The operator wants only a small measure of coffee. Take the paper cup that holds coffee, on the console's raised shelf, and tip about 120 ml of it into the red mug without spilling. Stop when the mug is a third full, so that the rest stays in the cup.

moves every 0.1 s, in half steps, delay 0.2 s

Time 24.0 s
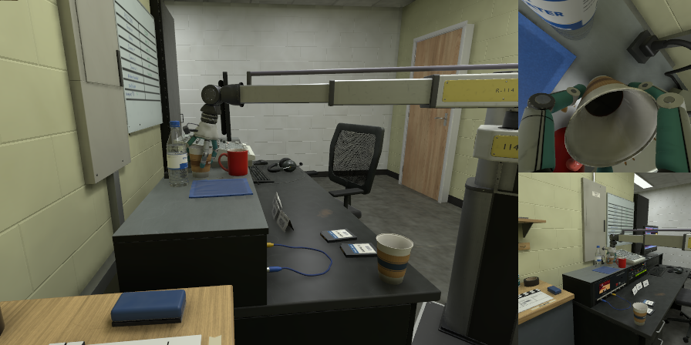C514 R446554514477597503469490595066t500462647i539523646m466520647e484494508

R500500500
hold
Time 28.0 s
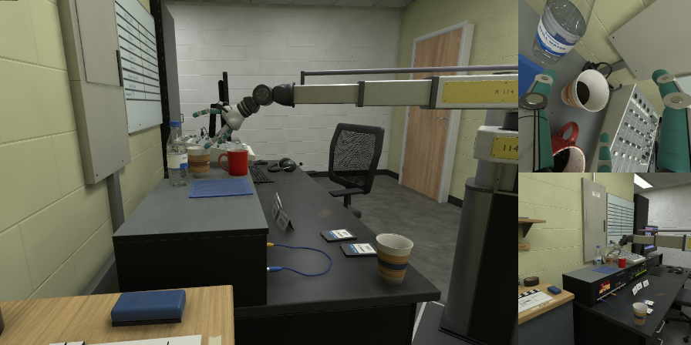C514 R459527513417553515490460591142t500418647i571541646m429541647e535494499

R605500478502500500500
R605500480
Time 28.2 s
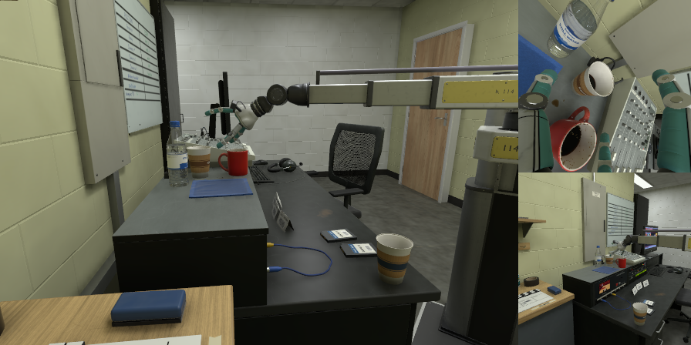C514 R471527510417553516491459591142t500418647i571541646m429541647e547494497

R605502480
R603502480
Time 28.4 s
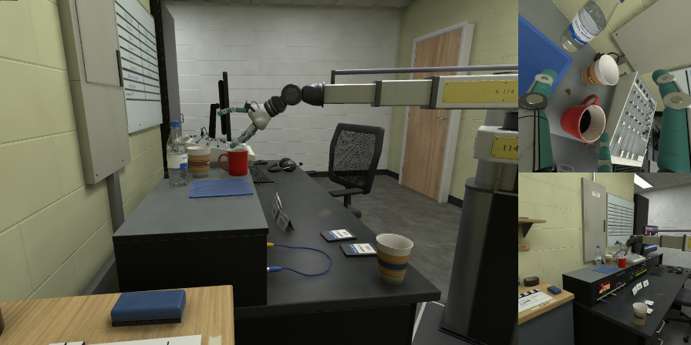C514 R486526508417553516491458590142t500418647i571541646m429541647e558494494

R593502480
R579500483
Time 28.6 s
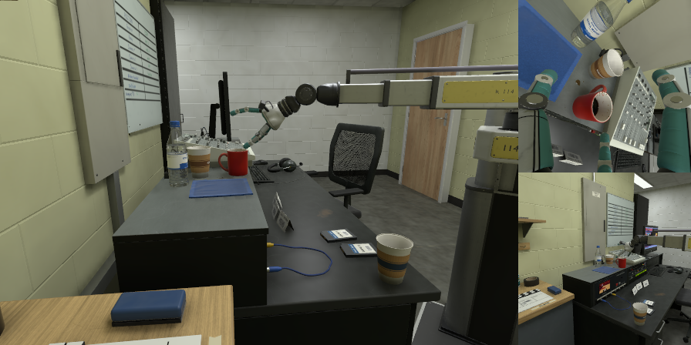C514 R497527505417553516490458590142t500418647i571541646m429541647e569494492

R564502487
R548502490
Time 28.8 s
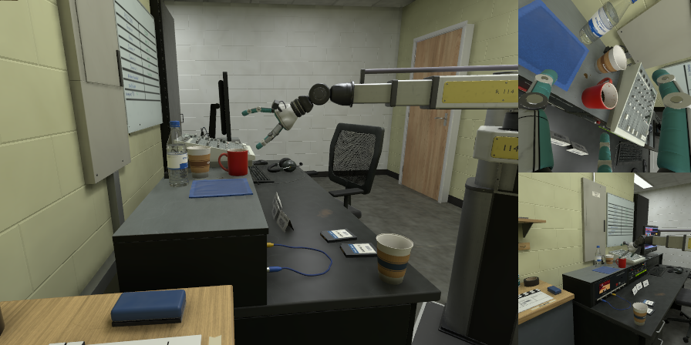C514 R505526504417553516491458590142t500418647i571541646m429541647e579494490

R532502493
R518500495
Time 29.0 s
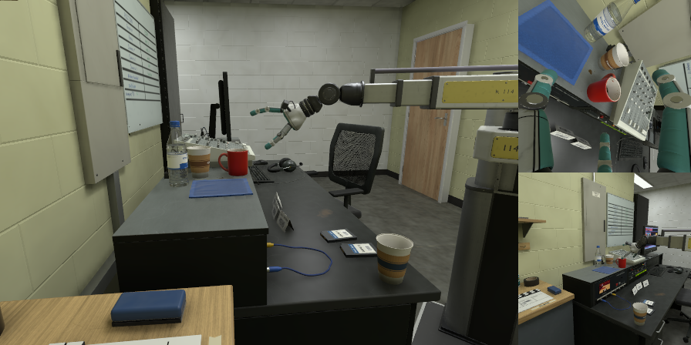C514 R509527503417553516490458590142t500418647i571541646m429541647e584494489

hold
hold
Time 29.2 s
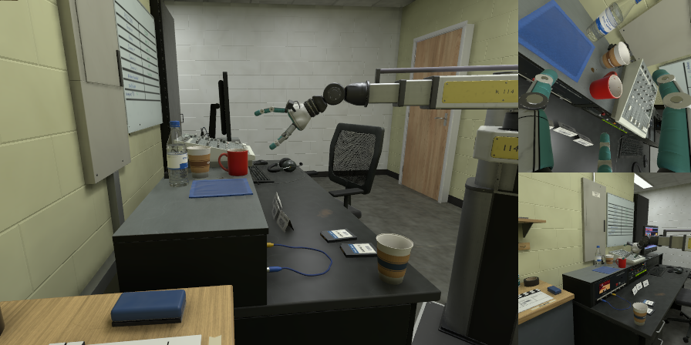C514 R511527503417553516490458590142t500418647i571541646m429541647e586494488

hold
hold
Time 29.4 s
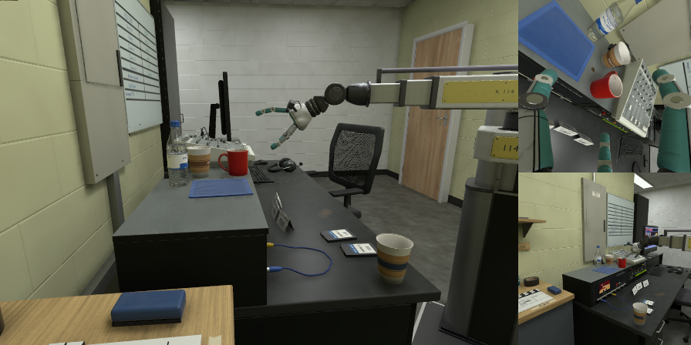C514 R511527503417553516490458590142t500418647i571541646m429541647e586494488

hold
hold
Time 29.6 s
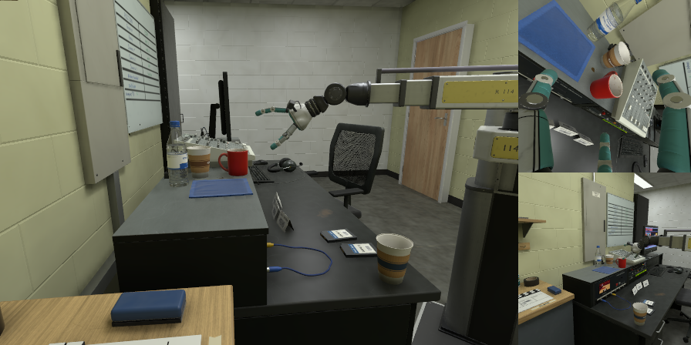C514 R511527503417553516490458590142t500418647i571541646m429541647e586494488

hold
hold
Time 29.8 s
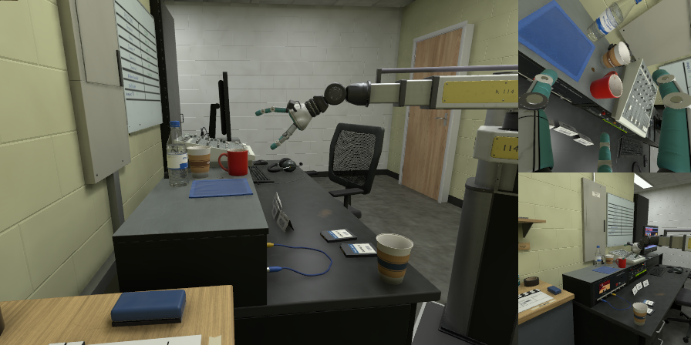C514 R511527503417553516490458590142t500418647i571541646m429541647e586494488

hold
hold
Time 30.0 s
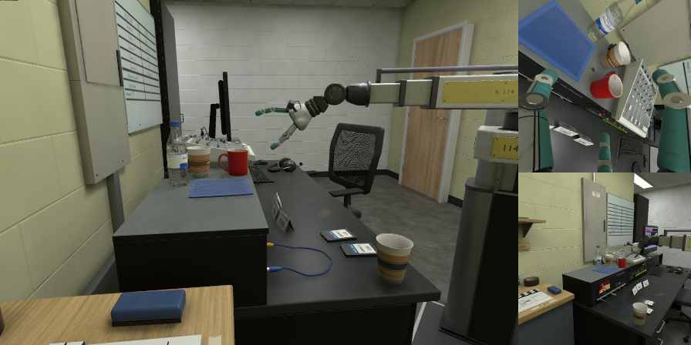C514 R511527503417553516490458590142t500418647i571541646m429541647e586494488

hold
hold
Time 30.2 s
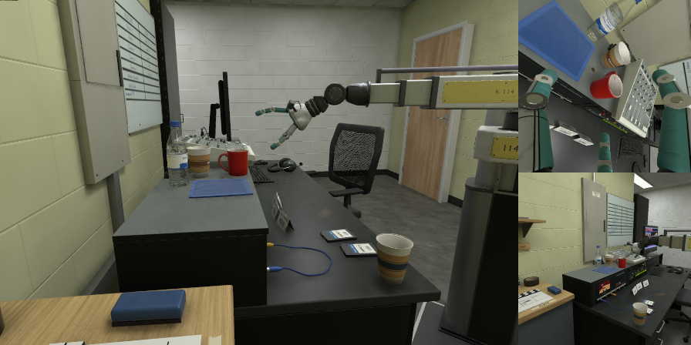C514 R511527503417553516490458590142t500418647i571541646m429541647e586494488

hold
hold
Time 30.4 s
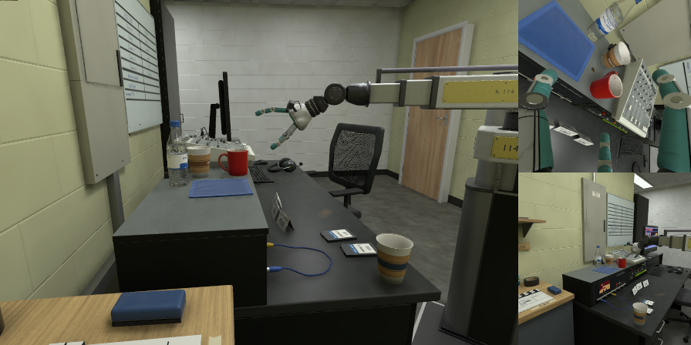C514 R511527503417553516490458590142t500418647i571541646m429541647e586494488

hold
hold
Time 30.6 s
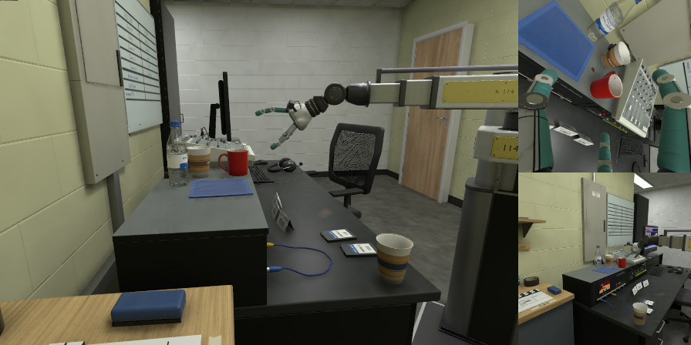C514 R511527503417553516490458590142t500418647i571541646m429541647e586494488

hold
hold
